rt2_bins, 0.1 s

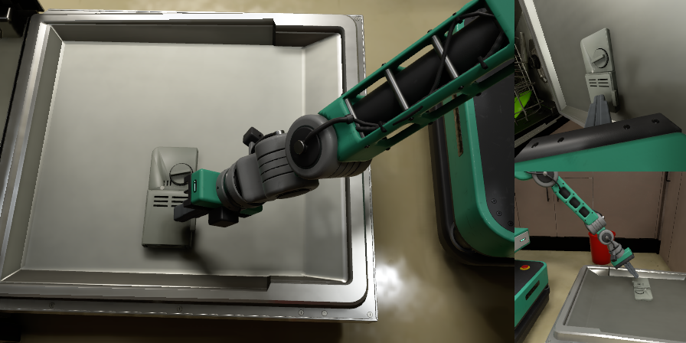R 730 188 218, 62 4 -78, -78 -4 -63, 0. Camera 593 418 1052, 2 -34 -94, -100 -3 -1

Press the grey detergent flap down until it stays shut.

0 118 128 143 128 127 128 162
